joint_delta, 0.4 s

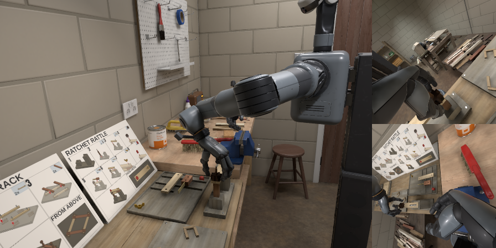R joints 47 66 -63 116 -70 46 -114, 366 31 210, -60 74 -29, 64 23 -73, 23, tips 17 27 123, 25 67 125, 6 67 124, -14 67 121. L joints 25 90 -43 126 105 -103 -137, 322 367 109, -3 2 -100, 100 -1 -3, 48, tips 16 -14 124, 26 -78 125, 6 -79 125, -13 -41 63. Torso joints 764. Base. Camera -35 1103 538, 52 -81 -28, -85 -53 -5

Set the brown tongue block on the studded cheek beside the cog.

R500500500500500500500501t500501500i500500500m500500500r500501500 L501502502501503499500499t500499500i500500500m500501500r500500504 B500500500
